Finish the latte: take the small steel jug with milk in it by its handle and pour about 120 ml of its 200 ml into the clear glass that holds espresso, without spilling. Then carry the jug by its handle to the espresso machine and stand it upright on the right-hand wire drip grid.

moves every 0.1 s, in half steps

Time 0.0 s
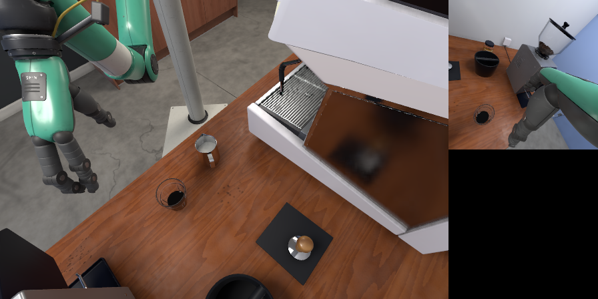C558 R434583303500600500500500400119t521486652i530630654m506630655

hold
hold
Ri501500500m501500500
Ri503500500m502500500
Rm503500500
Ri503501500
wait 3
R502502500i500497501
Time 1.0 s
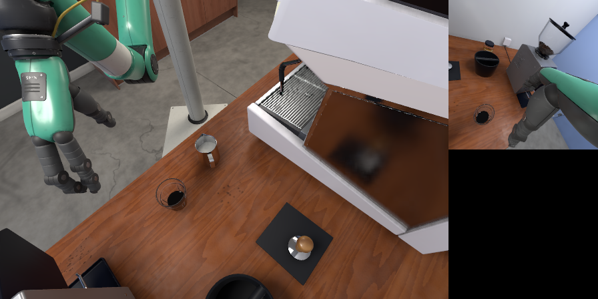C558 R434583303500600500500500400119t521486652i534630654m509630655

R507514495498496496500t500506501i500491501m500494500
R515528492497490490500t500511501i500486501m500488500
R528548495498482480500t500512501i500488500m500488500
R542562501501474472500t500513500i500490500m500488500
R554570512506470467500t500512500i500489500m500488500
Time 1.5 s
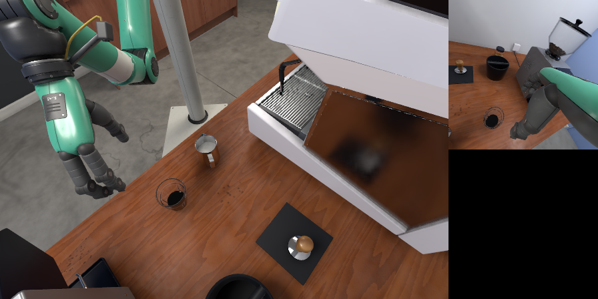C558 R441593302513599500513498401096t522500653i534614655m509617654

R557570522512468464500t500512500i500489500m500488500
R560570527514466464500t500513500i500489500m500488500
R560572529514466462500t500512500i500489500m500488500
R560582531514468464500t500510500i500488500m500488500
R558590531512474468500t500509500i500488500m500488500
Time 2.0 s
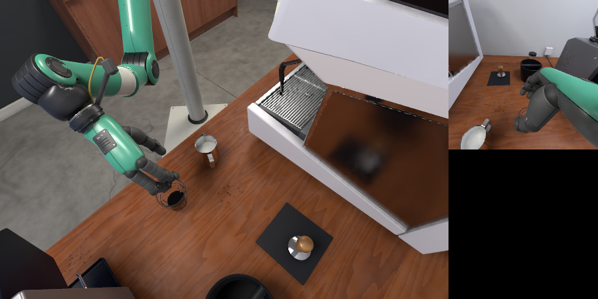C558 R458612311540589521543501410059t521518653i534596655m509598655

R550594528509482477500t500509500i500487500m500488500
R539590526505490487500t500509500i500487500m500488500
R526568517501496494500t500509500i500487500m500488500
R516544512t500510500i500493500m500488500
R507522505t500510500i500494500m500495500
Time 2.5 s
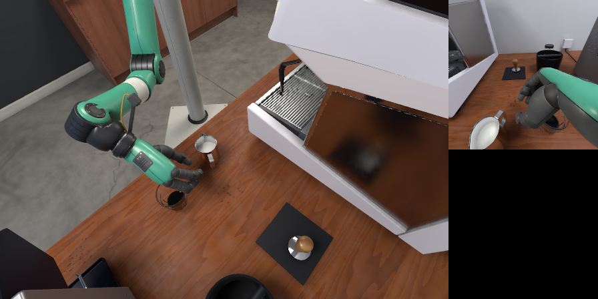C558 R467632317548583529552500415027t521531653i534578655m509579655

Rt500510500m500495500
Rt500506498i499494498m500496498
Rt500501500i500499500m500498500
R500500500t500501500i500499500m500499500
R506508503t501510498i499496499m500496499
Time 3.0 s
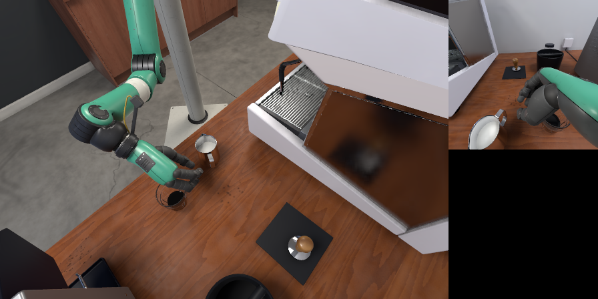C558 R468633317548583529552500414015t522539653i534574655m509575654

R513520507t500501500i500501500m501500500
R521532510t500500501m500501500
R528542513500498500500
R532542514i500501500
R530534515
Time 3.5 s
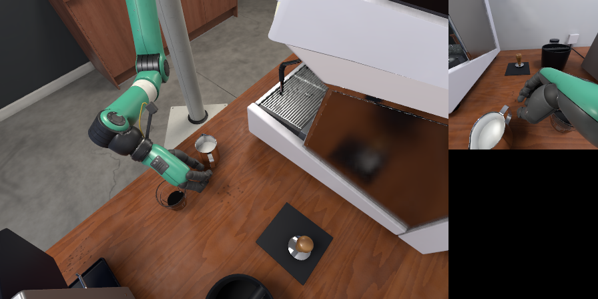C558 R474642320548583529552500415013t522541654i534574655m509575654

R530522513500496500500
R529512509502488498500
R525502503502482496500
R523500503504478496500
R521500504505476493500t500500499
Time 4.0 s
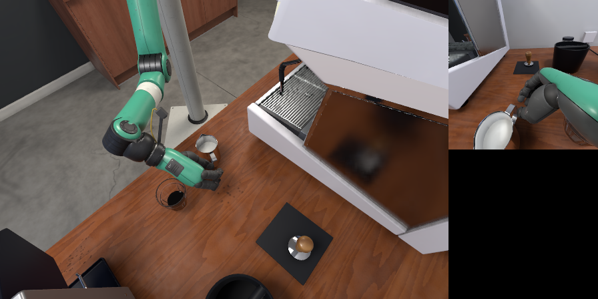C558 R481646322545581537563500422013t522541654i533574654m509575654

R519500504505476493500
R517500504507476493500
R519500504507478493500
R517500504507478493500
R517502506509478493500
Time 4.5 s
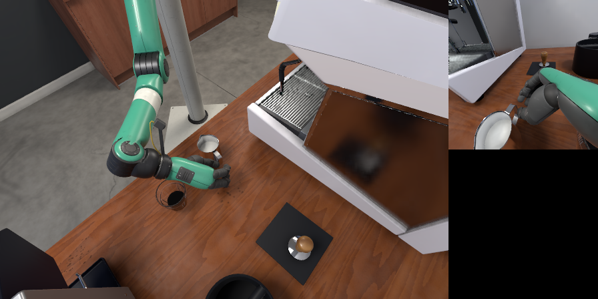C558 R486646324540575552579500438013t521541653i533574654m509575654

R517502506511478493500
R517502506511478493500
R513500507509482495500
R511498505507486495500t500500501
R500496500506492497500
